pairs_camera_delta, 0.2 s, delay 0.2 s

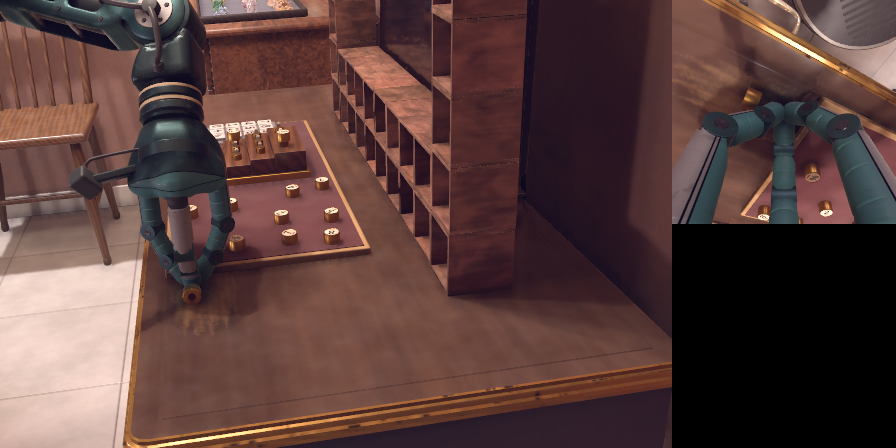R -147 47 805, 5 91 41, -12 -40 91, 0, tips 0 -8 153, 7 4 153, -7 4 153. Base. Camera 1143, -5 -91 -41

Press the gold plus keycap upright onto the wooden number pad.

position x=+1 y=+1 z=-11 thumb thumb_x=+0 thumb_y=+4 thumb_z=-2 index index_x=-6 index_y=-3 index_z=-3 middle middle_x=+5 middle_y=-3 middle_z=-3 | base forward=+0 left=+0 turn_left=+0.0
